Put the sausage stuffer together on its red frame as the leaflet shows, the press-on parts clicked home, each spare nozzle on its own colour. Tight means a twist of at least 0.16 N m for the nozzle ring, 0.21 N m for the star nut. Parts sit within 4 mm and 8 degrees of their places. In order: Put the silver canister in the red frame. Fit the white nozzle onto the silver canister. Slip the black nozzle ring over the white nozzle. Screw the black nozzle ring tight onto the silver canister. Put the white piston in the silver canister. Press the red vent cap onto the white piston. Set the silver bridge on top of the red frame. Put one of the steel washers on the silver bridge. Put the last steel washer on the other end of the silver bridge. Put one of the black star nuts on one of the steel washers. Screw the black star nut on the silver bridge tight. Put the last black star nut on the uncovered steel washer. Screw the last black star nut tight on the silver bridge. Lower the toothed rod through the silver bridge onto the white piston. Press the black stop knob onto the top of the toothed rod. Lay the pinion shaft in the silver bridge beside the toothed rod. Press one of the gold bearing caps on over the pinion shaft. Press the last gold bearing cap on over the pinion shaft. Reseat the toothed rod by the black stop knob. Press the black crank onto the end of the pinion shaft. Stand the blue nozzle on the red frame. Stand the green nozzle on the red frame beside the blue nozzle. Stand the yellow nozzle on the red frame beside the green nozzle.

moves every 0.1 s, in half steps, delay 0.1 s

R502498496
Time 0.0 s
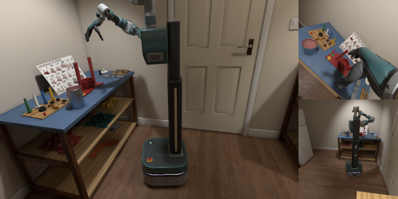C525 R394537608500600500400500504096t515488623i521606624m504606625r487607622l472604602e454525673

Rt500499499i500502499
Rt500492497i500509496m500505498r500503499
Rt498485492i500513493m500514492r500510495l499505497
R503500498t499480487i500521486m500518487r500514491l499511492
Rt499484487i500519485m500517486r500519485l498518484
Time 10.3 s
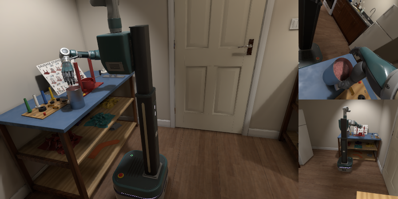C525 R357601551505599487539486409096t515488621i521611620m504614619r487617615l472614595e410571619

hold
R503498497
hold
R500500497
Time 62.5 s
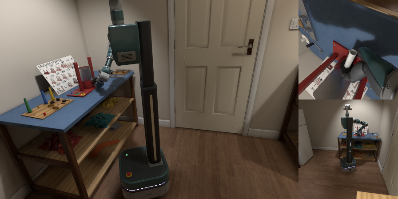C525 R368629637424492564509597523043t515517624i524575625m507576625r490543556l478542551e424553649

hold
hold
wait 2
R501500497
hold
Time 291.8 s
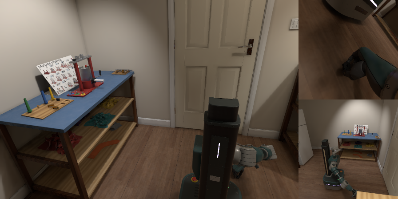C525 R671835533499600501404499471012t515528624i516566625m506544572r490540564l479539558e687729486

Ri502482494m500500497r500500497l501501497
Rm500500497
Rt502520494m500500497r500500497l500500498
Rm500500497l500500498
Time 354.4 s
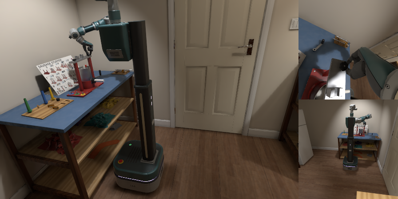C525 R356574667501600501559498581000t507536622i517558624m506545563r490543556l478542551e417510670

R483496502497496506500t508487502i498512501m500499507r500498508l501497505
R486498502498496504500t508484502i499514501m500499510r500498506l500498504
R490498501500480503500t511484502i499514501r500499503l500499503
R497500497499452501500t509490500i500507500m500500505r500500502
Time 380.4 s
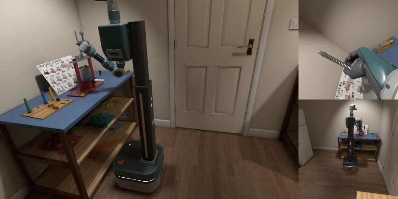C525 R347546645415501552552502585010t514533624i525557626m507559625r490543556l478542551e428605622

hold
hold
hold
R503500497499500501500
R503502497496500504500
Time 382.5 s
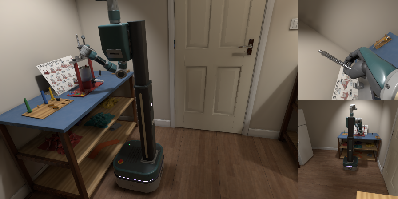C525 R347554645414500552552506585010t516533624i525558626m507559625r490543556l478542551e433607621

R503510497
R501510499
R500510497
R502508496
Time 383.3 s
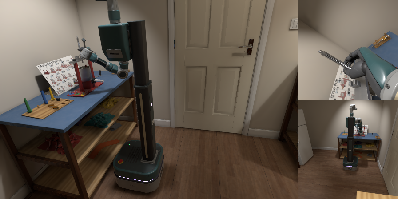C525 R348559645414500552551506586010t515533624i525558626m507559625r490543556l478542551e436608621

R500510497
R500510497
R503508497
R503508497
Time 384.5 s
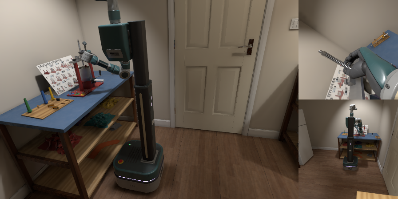C525 R348565645414500552552506585010t515533624i525558626m507559625r490543556l478542551e440609621

hold
R503500497501500501500
R504504496503500503500
R504504496503500503500
hold
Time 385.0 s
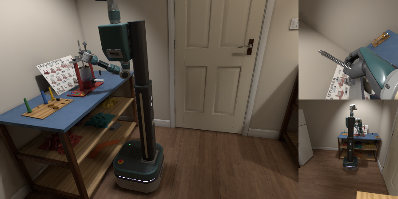C525 R348566645414499552551506586010t515533624i525558626m507559625r490543556l478542551e441609621

R501502499
R500506497
R500508497t506524490i497488495
R500508497
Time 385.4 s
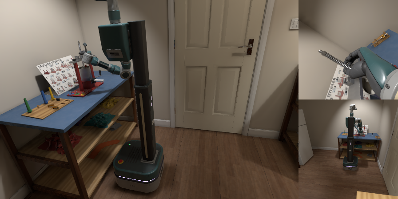C525 R348567645414498552552506586010t516533624i525558626m507559625r490543556l478542551e442609621

R500498497
hold
hold
hold
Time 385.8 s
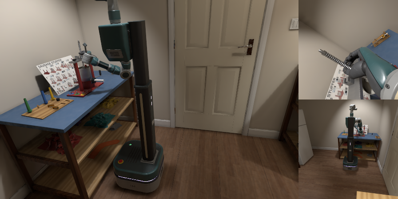C525 R348567645414498552552506586010t517534624i525558626m507559625r490543556l478542551e442609621

hold
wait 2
R502496496
R502492496t504523491i497487495
R502488496
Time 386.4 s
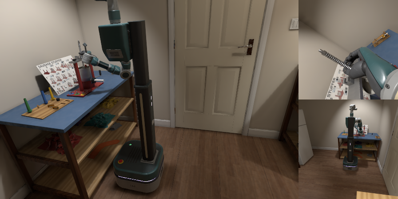C525 R348567645414498552551506586010t517534624i525558626m507559625r490543556l478542551e442610621

R503490497
hold
hold
hold
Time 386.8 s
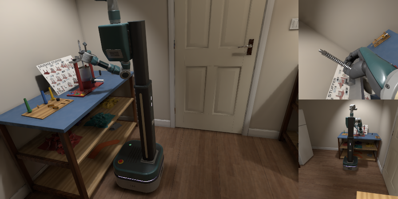C525 R348565645414498552551506586010t516534624i524558626m507559625r490543556l478542551e441609620

hold
hold
R503498497
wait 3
R500498497501500499500
R500500497503500497500
R500502497503500497500
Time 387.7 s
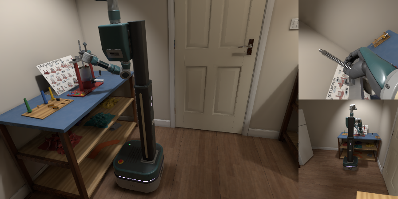C525 R348566645414498552552505586010t516534624i524558626m507559625r490543556l478542551e441609621

hold
R500500497t503523491m499490496
R500504497
R500508497
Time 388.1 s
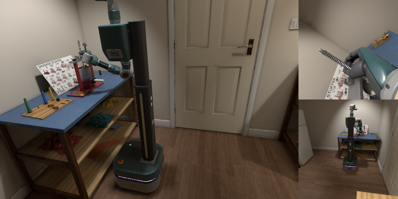C525 R348566645414499552552504586010t516534624i524558626m507559625r490543556l478542551e442609621

R502510496
R503508497
R503508497
R501508499
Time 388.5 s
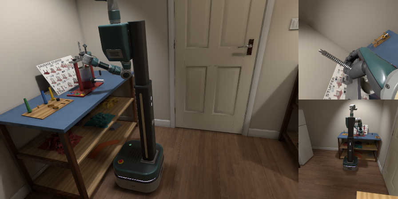C525 R348569645414499552552504586010t516534624i524558626m507559625r490543556l478542551e443610620

R500508497
R500508497
R500508497
R503508497
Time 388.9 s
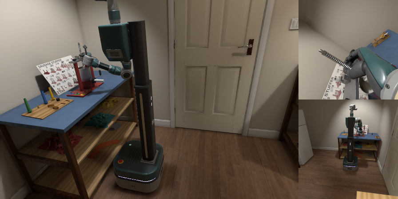C525 R347571645414499552552504586010t516534624i524558626m507559625r490543556l478542551e444610620

R503508497
R503510497
R500508497
R500506497
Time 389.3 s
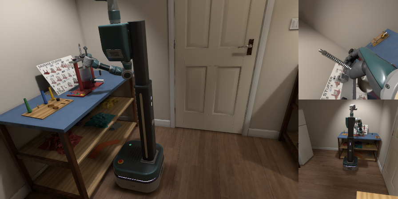C525 R347573645414499552552504586010t516534624i524558626m507559625r490543556l478542551e445610620

hold
hold
hold
Rt502512497i499493498m499494498
Rt501500500i500499500m500499500
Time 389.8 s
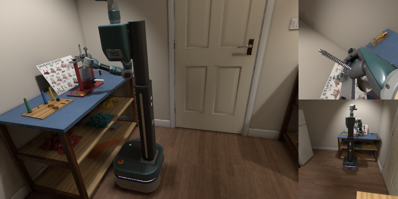C525 R347574645414499552552504586010t516534624i524558626m507559625r490543556l478542551e445610620

Rt500499500i500501500m500501500
Rt500499500i500502500m500502500
Rt500499500i500503500m500503500
Rt500498500i500503500m500503500
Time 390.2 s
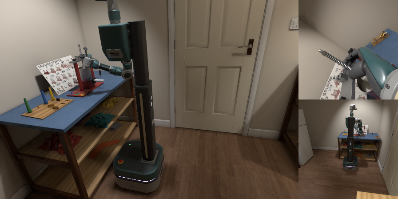C525 R347574645414498552552504586015t515531624i525560626m506561626r490543556l478542551e445610620

Rt500494500i499507500m500506500r500498503l501498502
Rt500496500r500497504l500499503
Rr500498507l501498505
Rl500499504
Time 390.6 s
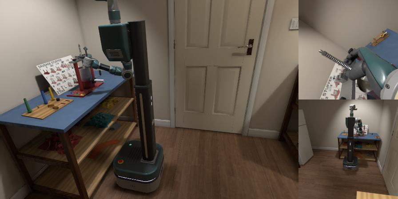C525 R347574645414498552552504586024t515528624i524567626m506567626r490541559l478541553e445610620

Rt500497500r500500504
Rr500500502l500500502
R513500491t499492500i500504499m500504499r500500502
R532500479t499488500i500507499m500507499l500500502e523502501
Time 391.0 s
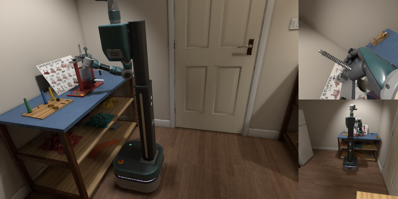C525 R347574645414499552552504586025t516528624i524568626m506567626r490540564l478540557e445610620

R544506463500496494500m500506500e541504501
R545518449501486486500t500497500r500500501e554502500
R534532437503478473500e555502501
R518546424504472459500l501499501e544500501
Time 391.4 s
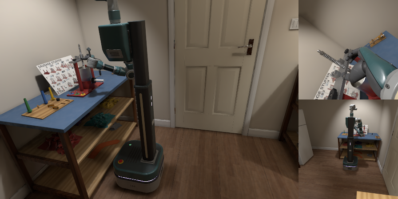C525 R356577636411505546546500589042t515518624i524574625m506574625r490540566l478540559e453611620

R501556418504468451500e527500497
R487562417504468448500e509502492
R477562418505468449500e489504485
R466560420505468449500t500501500e473506482
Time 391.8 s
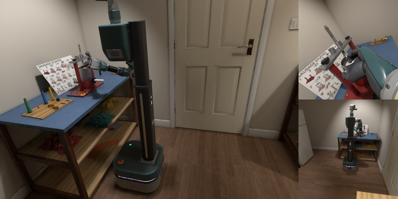C525 R355590619410536526522485596041t515518624i524574625m506574625r490540566l479539560e459611619

R456560421505470449500e454506476
R447560424505472449500e441504473
R439560429504472451500e428500468
R431556436504474451500e418494466
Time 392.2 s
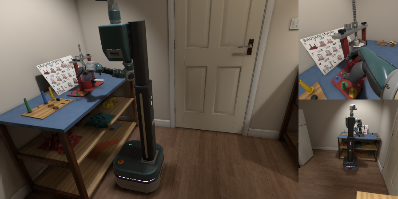C525 R345604602425566510494478597040t515519624i524574625m506574625r490540566l479539560e450612613

R422554441504474451500e408488464
R415552445504476451500e399480462
R409550450504476451500e393470462
R405548454504476451500e383454471
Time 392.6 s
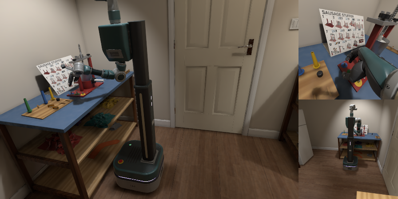C525 R329617589453588501469482593040t515519624i524574625m506574625r490540566l479539560e431610606

R406546458504478451500e372434492
R409544461502480452500e367416499
R421538469502484458500e384412491
R440528476502486469500e412422480
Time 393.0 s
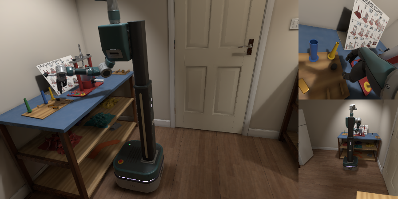C525 R310628580487599499450495586040t515519624i524574625m506574625r490540566l479539560e405597602

R464516484501492480500e446446482
Re475474490
R499500499
R501500501499500501500
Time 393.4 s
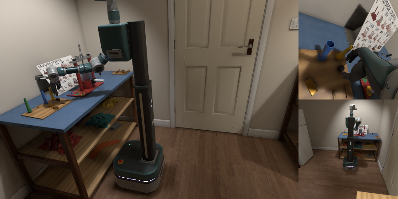C525 R304631577500600499445501584040t515519624i524574625m506574625r490540566l479539560e392585598

hold
hold
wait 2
R503498500
hold
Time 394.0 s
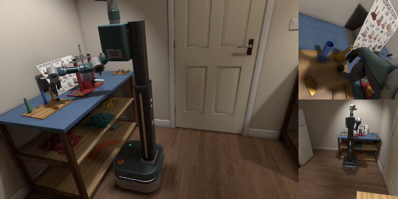C525 R304631577499600498445501583040t515519624i524574625m506574625r490540566l479539560e392585599

hold
hold
R501514499e494494503
R500528497e493492507
R501538499e491490505
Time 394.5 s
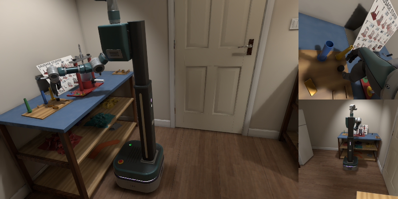C525 R304632577499600498445501583040t515519624i524574625m506574625r490540566l479539560e392585599

R500540497e493490501
R501536499e493492498
R501526499e496496498
R501512499e496496498
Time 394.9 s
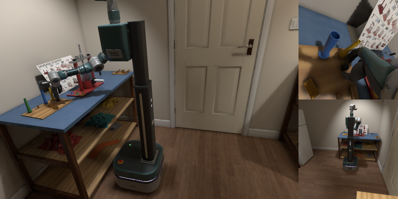C525 R304641577499600499445501584040t515519624i524574625m506574625r490540566l479539560e390584600

R501504499
hold
Rt500502500i500498500m500497500
Rt500504500i500496500m500495500
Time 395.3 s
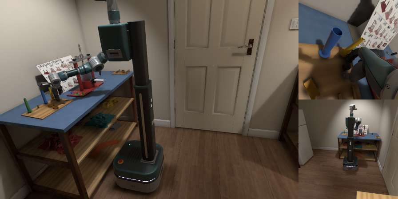C525 R304643577499600498445501584040t515519624i524574625m506574625r490540566l479539560e390583600

Rm500495500
Rt500504501i500496501m500495500
Rt500503500i500496500m500495500
Rt500504500i500495500m500495500
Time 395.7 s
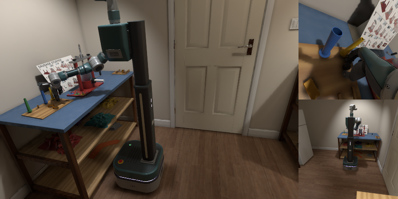C525 R304643577499600498445501584030t515524625i524570626m506568625r490540566l479539560e390583600

Rt500505500i500494500m500495500
Rm500495500
Rt500504500i500495500m500494500
Rt500500499i500494500m500499500
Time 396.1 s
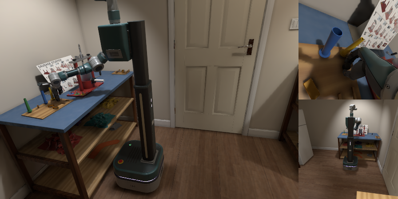C525 R304643577499600498445501584021t515527625i524564626m506562626r490540566l479539560e390583600

Rt500503499i500499499m500498499
Rt501512497i499497498m500495497r500500498l500500499
Rt502519495i499494497m499492496r500500497l500500497
Rl501500497
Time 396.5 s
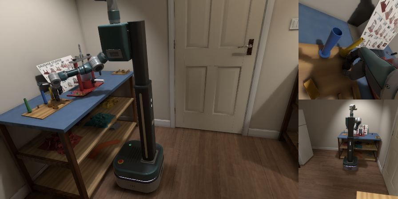C525 R304643577499600498445501584018t515528624i524562625m507561625r490540565l479539559e390583600

Rt501516496i499492498r500500497
Rt501515496r500500497l501501497
Rr500500497
hold
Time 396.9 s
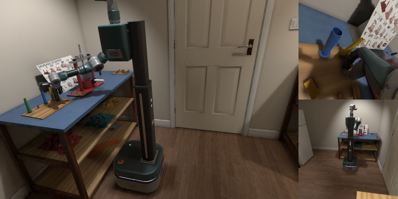C525 R304643577499600498445501584017t515529624i524562625m506561625r490540562l479539555e390583600

Rr500500497l500500498
R503494500
R503476500e494490514
R504452504500498500500r500501498l500501498e487480533
R506428516500488500500t501516495m500492497e485472564
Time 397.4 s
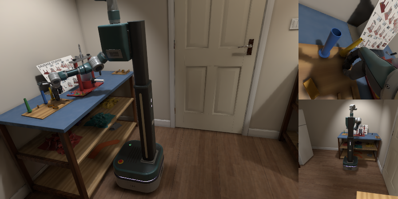C525 R304641577499600498445501584017t515529624i524562625m506561625r491540559l479540553e390583601

R514414528500480500500e494474583
R521406538500474500500t501518494i498491497m500491496r499501499l500501499e505478589
R523404544500470500500t501520494i498489497m500490496e512478588
R522404548501466499500t502521493i498489496r499501499e515472589
